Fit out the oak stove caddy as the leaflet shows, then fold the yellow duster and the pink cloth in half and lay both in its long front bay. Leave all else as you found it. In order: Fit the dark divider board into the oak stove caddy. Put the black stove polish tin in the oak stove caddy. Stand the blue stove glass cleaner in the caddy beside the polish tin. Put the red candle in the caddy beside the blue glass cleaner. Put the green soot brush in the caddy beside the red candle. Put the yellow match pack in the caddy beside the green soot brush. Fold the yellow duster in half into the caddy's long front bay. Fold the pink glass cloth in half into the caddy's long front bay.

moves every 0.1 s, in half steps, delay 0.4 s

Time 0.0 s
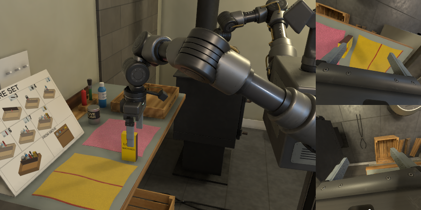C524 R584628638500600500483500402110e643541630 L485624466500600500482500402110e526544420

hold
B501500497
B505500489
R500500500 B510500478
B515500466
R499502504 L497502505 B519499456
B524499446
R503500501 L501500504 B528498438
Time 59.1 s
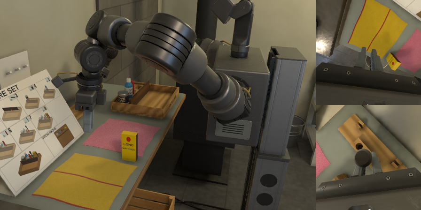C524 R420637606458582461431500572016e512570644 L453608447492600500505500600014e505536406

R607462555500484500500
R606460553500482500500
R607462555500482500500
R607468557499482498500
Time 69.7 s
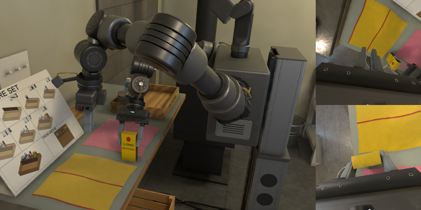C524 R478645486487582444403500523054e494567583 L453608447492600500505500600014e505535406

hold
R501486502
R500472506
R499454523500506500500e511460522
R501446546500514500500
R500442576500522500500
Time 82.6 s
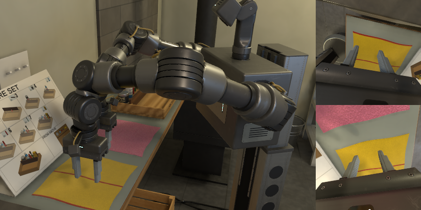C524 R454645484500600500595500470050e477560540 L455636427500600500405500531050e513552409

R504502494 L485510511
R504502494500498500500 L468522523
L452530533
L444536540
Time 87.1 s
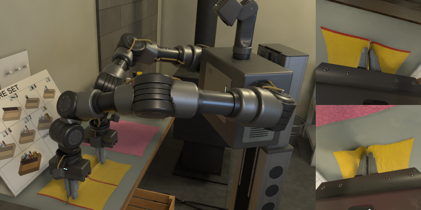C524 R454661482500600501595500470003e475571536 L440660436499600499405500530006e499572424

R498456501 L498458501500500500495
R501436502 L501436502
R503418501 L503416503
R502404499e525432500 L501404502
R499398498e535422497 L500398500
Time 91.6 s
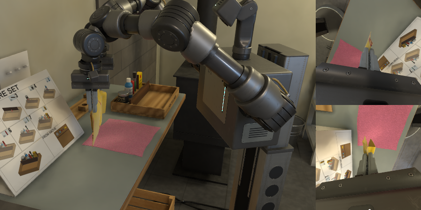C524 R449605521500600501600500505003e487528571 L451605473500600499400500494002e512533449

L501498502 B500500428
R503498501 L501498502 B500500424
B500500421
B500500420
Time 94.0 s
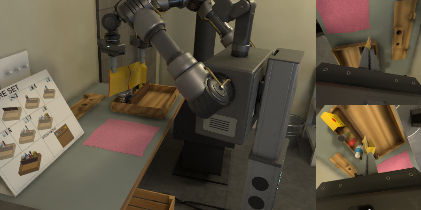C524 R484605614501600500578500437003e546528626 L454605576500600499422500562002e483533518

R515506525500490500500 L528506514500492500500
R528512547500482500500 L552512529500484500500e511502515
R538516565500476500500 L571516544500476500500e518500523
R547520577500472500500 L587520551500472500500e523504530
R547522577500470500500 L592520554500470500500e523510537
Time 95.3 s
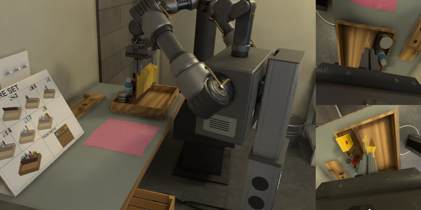C524 R498614639500600500594500467003e560532645 L482614594499600499405500532002e492537531

R535550491 L535550491
R548546486 L548546486
R549544484 L547542484
R547544484 L547546484
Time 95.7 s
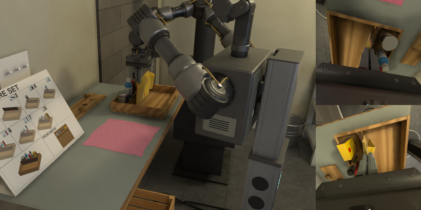C524 R494626644501600501596500472003e555541649 L481627598500600499404500528002e489545536

R547546484 L547546484
R550546486 L549546484
R550544486 L550542486
R549544484 L550544486
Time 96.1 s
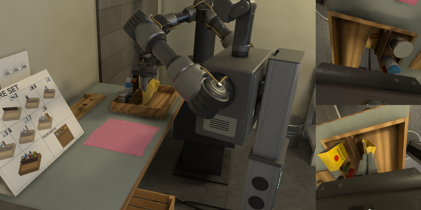C524 R502636642500600501596500472003e559546656 L489636596499600499404499528002e485549535

R549544484e518538530 L549544484
R547544484 L547544484
R539536489 L538536487
R528526491 L528528491
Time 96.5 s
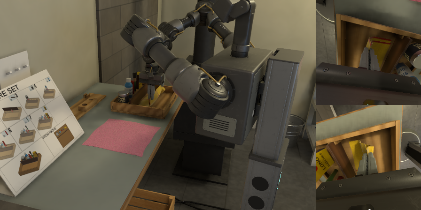C524 R512645639500600501596500472003e564550661 L498645593499600499404500528002e483554537

R517514494 L517514494
hold
hold
hold
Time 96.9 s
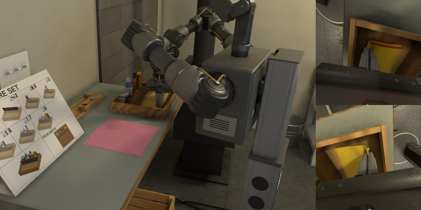C524 R520653637500600501596500472003e567557666 L507653591499600499404500528002e483559539

hold
hold
R499500498500500500513 L499502498500500500514
hold
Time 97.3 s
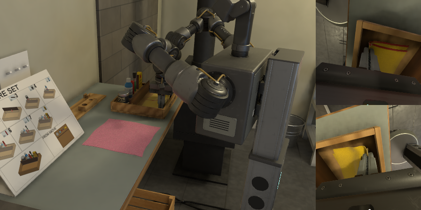C524 R523655636500600501596500472003e567558667 L509655590500600499404500528002e483560540

hold
hold
R500492500 L500492500
R500478500 L500478500
R500458500 L500456500
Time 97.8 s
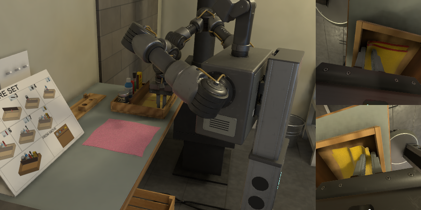C524 R522655636500600501596500472016e567558667 L509655590500600499404500528016e483561540

R502438499 L500436500
R501424497 L499424498
R498418494 L498420494
R489430480499500498534e504452475 L489432480500500500534
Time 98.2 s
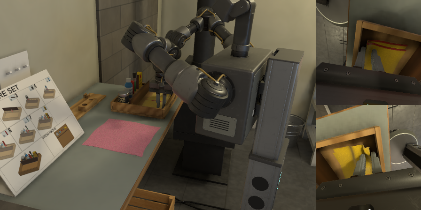C524 R522652636500600501596500472016e568557667 L509653590500600499404500528016e483560540

R475454458e476460466 L476454459
R458480432 L457478434
R443500411 L443500411
R438514401 L436512401e431498413
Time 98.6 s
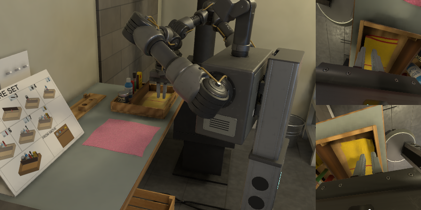C524 R522638635500600501596501472016e572549665 L509638589499600500404500528016e484551536

R438518396498502501500 L436518397e434502408
R440518396 L438518396e439504404
R440518396 L441518397497502499500e442510401
R438516394 L438518396e449510397
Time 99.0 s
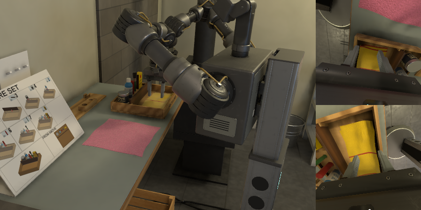C524 R514634622501600501596500472050e563544657 L501635576499600500404499528050e477547525

R438518394 L436516395e456512392
R438516396 L436516397500500500500e462514391
R440518396 L439516398e467516387
R440516396 L439516398e475518386
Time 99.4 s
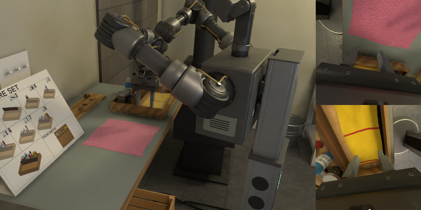C524 R503638602501600500596499471050e545545644 L489638556500600500404500529050e465548507

R440518396498502501500 L437516399e481522384
R439516400 L438516401500502500500e489524386
R443516403 L441516404e498520391
R452514419 L452514419e506506411
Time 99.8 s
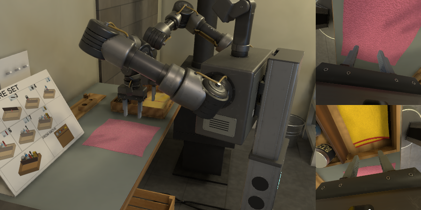C524 R491641581501600500596499471050e531548626 L477642536500600500404500529050e457551485

R466510442 L466508442e510496442
R482504470 L481504468e509492470
R492502490 Le503498489
hold
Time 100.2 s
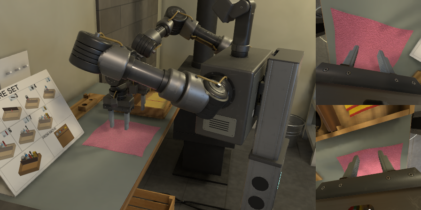C524 R479645560501600500595499470050e519554602 L464645515501600500405501530050e455555458

hold
hold
R500502500 L500502500
R501514502 L500514500
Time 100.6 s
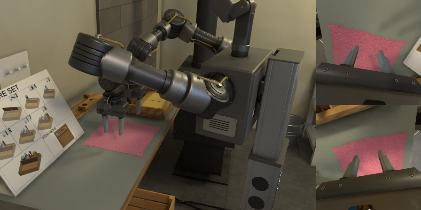C524 R476646556501600500595499470050e518555598 L462646511500600500405500530050e456554454

R501530502499500503500 L500530500502500499500
R501550502 L498550501
R501562502 L497562499503500501500
R500558500 L497558499503500501500
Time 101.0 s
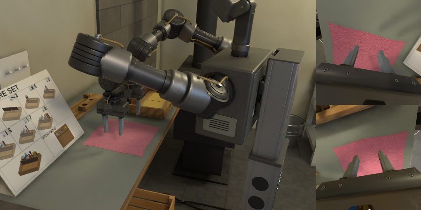C524 R476646556500600500595499470050e518555598 L462646511500600500405500530050e456555454

R500546500 L502544499
R502526499 L502526499
R502514499 L502512499
R501506502 L500506500
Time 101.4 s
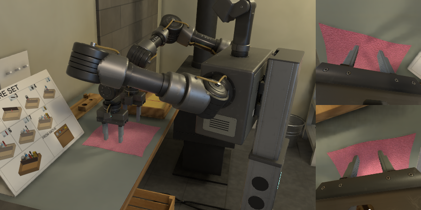C524 R476656556500600499595500470050e516561599 L462656511500600501405500530050e454561455

R500506500
hold
R500506500500500500490 L500504500500500500490
hold
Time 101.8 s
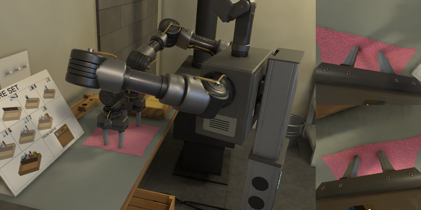C524 R476660556499600499595500470049e514565599 L462660511500600502405500530050e452565455

R501506502500500500490 L500506500500500500490
R499506503500500500490 L500506500500500500490
R499504503500500500490 L498504501498500501490
R497504503502500499490 L498504501498500501490
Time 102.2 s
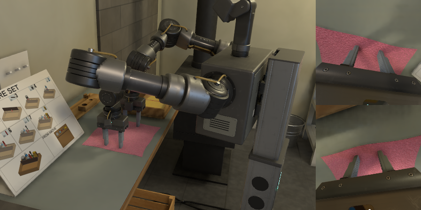C524 R476661556500600499595500470041e514565599 L462660511500600501405500530041e452565455

R499506503502500499490 L498506501498500501490
R499506503502500499490 L497506499500500500490
R499504503502500499490 L499504498500500500490
R499504503502500499493 L497504499500500500490
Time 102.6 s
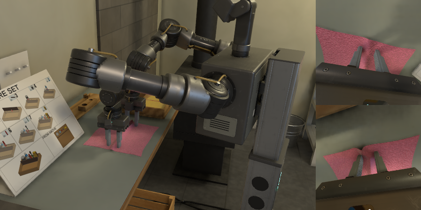C524 R477661556500600499595500470023e514565599 L462660511500600500405500530032e452565456

R499506503502500499494 L497506499498500501493
L497506499498500501493
L500504500
hold
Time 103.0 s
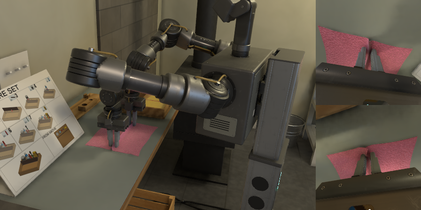C524 R476661556500600500595500470007e514565598 L462660511500600500405500530014e452565456

R501506502500500500490
L500504500500500500495
hold
hold
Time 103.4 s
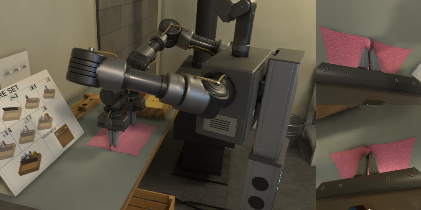C524 R476661556500600501595500470006e514565598 L462660510499600500405500530005e452565457

R501492502 L499492498
R501476502 L499476498
R499452503 L500452500
R503432501 L500430500
R503412501 L500412500
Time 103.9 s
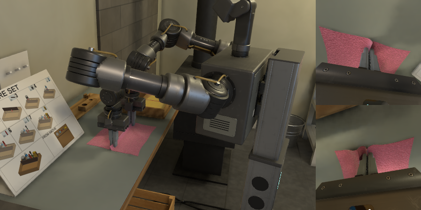C524 R476661556500600500595501470002e514565598 L462660511499600500405499530002e452565457

R503400501 L500400500e531434486
R501392502 L500394500e542418486
R501392504 L501392504e548412492
R505394515 L507394515e546422504
